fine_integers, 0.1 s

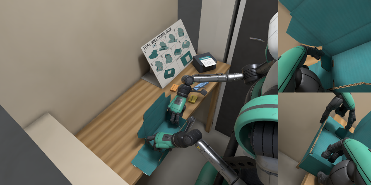R 384 -2 33, -5 15 -99, 8 99 15, 17, tips 14 32 123, 24 64 125, 3 64 125, -10 44 55, -22 42 51. L 385 183 49, 20 3 -98, -96 -20 -20, 93, tips 17 -1 126, 24 -109 123, 7 -109 124, -10 -40 66, -21 -39 60. Base. Camera 108 590 910, 47 -54 -70, -82 -55 -13
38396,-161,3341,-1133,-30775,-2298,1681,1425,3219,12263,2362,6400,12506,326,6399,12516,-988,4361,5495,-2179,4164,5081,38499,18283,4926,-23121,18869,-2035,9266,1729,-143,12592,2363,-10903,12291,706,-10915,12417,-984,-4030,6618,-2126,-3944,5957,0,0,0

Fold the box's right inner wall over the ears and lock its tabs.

38128,1,2318,-1155,-30523,-2211,181,1525,3019,12363,2362,6500,12506,626,6399,12516,-988,4061,6595,-2079,3864,5981,38513,18293,4530,-23246,18966,-1845,7802,1812,-348,12621,2310,-10170,12541,737,-10823,12439,-985,-4031,6625,-2104,-3946,5964,-3,6,1
